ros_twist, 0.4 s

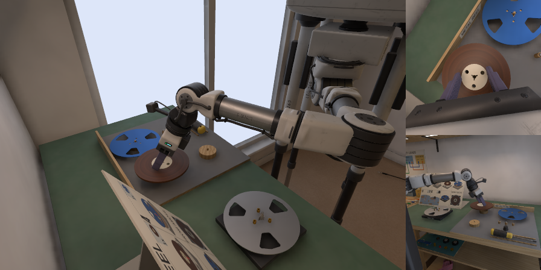R 721 -314 84, 22 -41 -88, -88 -47 0, 57. Camera 1074 124 520, -66 -52 -55, -61 79 -1

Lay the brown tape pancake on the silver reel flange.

twist: {linear: {x: -0.015, y: 0.202, z: 0.055}, angular: {x: 0.00, y: 0.00, z: 0.00}}
gripper: {position: 0.047}
